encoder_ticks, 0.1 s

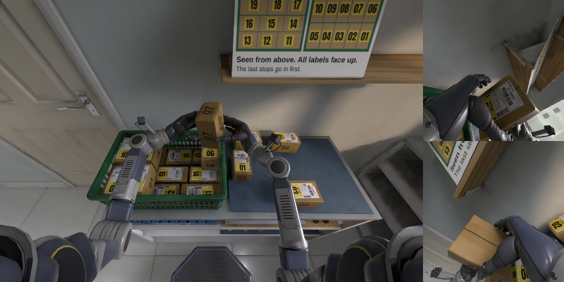R joints 29 3 -31 105 69 -39 28, 520 -36 334, 26 97 0, 97 -26 0, 96, tips 16 -13 123, 21 105 124, 4 104 125, -13 104 122, -28 97 106. L joints 30 27 -34 73 109 -64 7, 538 39 330, -24 -96 13, -97 24 -2, 96, tips 15 22 117, 21 -115 119, 4 -116 120, -13 -116 116, -28 -113 96. Torso joints 651. Base. Head 0 50. Camera 111 0 748, 64 0 -77, 0 -100 0
2383,2085,1690,3240,2834,1604,2367,96,16,-13,123,21,105,124,4,104,125,-13,104,122,-28,97,106,2390,2357,1663,2880,3292,1318,2130,96,15,22,117,21,-115,119,4,-116,120,-13,-116,116,-28,-113,96,651,0,0,2048,2048,2616

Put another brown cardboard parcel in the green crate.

2382,2085,1690,3239,2835,1605,2366,87,16,19,128,20,92,128,5,93,126,-13,99,123,-28,97,106,2384,2350,1660,2890,3286,1328,2135,96,15,22,117,21,-115,119,4,-115,120,-13,-116,116,-28,-113,96,651,0,0,2048,2048,2616
